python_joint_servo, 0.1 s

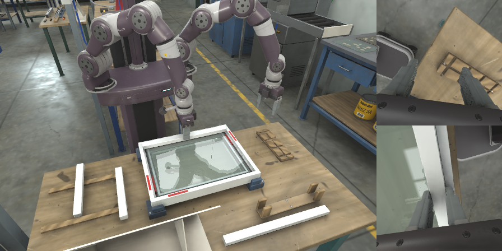R joints -49 36 24 100 -1 20 -35, 306 93 87, 1 0 -100, -100 9 -1, 25. L joints 50 37 19 95 0 29 -124, 321 506 121, 1 1 -100, 96 29 1, 73. Torso joints 772. Base. Camera 1036 -189 741, -73 30 -61, 39 92 -1
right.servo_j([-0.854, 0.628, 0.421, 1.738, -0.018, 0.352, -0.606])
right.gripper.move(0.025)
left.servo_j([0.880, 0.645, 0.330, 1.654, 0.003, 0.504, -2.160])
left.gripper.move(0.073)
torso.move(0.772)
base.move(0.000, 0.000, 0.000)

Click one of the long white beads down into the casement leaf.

right.servo_j([-0.855, 0.623, 0.423, 1.743, -0.005, 0.351, -0.618])
right.gripper.move(0.000)
left.servo_j([0.880, 0.641, 0.328, 1.655, 0.003, 0.508, -2.160])
torso.move(0.770)
